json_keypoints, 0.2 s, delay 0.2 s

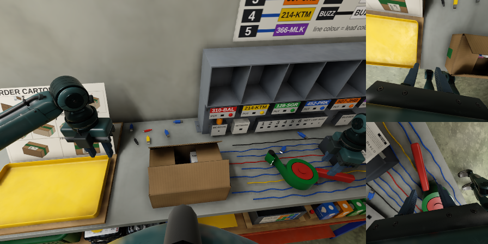R 472 -530 90, -1 0 -100, -97 24 1, 52. L 430 239 226, 0 -1 -100, -1 -100 1, 40. Base. Head 0 44. Camera 111 0 659, 72 0 -70, 0 -100 0
{"right": {"points": [473.2, -529.5, 209.5, 507.1, -538.4, 89.3, 437.6, -521.3, 89.8]}, "left": {"points": [429.9, 239.9, 346.1, 429.5, 208.9, 226.4, 430.0, 268.9, 225.9]}, "base": [0.0, 0.0, 0.000], "head": [-0.001, 0.769]}

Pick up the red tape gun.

{"right": {"points": [475.4, -536.1, 184.1, 509.3, -545.3, 63.9, 439.9, -527.6, 64.3]}, "left": {"points": [430.0, 239.9, 346.1, 429.5, 208.9, 226.4, 430.1, 268.8, 225.9]}}
